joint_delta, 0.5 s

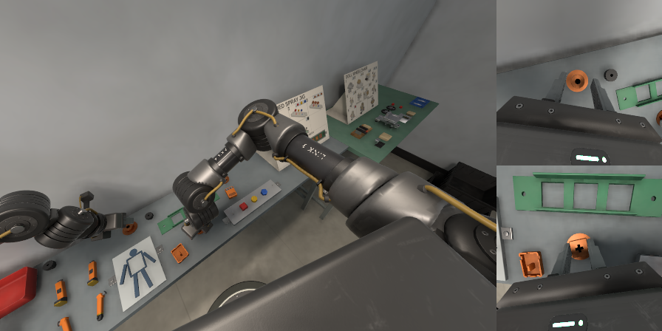R joints 87 -6 -115 106 -62 -29 -13, 422 54 18, 28 19 -94, 54 -84 -1, 30. L joints 82 53 -102 119 -58 -34 -42, 516 303 55, 43 -7 -90, -16 -99 0, 46. Torso joints 736. Base. Camera 124 -28 630, 62 -24 -74, -36 -93 0

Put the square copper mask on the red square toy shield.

R562544536594446528597470 L501498500500498500502500
